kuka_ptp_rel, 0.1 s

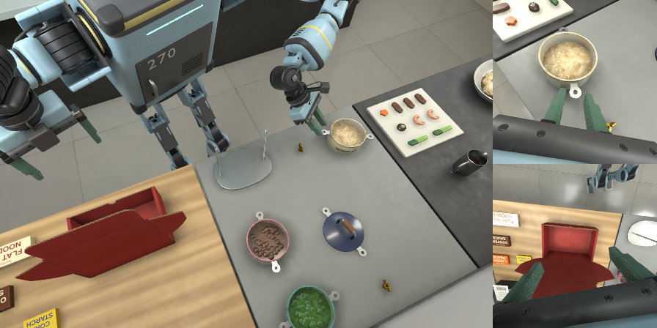R joints 145 79 -90 123 -62 115 -130, 310 -379 339, 0 0 -100, 0 100 0, 110. L joints 104 43 -111 121 34 -85 -70, 501 230 55, 62 26 -74, 35 -94 -4, 31. Torso joints 467. Base. Camera 753 -312 817, -36 32 -88, 67 74 -1

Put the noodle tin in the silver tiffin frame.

R: PTP_REL {A1 0.00, A2 -0.06, A3 0.00, A4 -0.02, A5 0.01, A6 -0.01, A7 0.04}
L: PTP_REL {A1 -0.29, A2 2.79, A3 4.57, A4 -2.33, A5 7.22, A6 1.97, A7 -4.72}
L: GRIP(38.6)
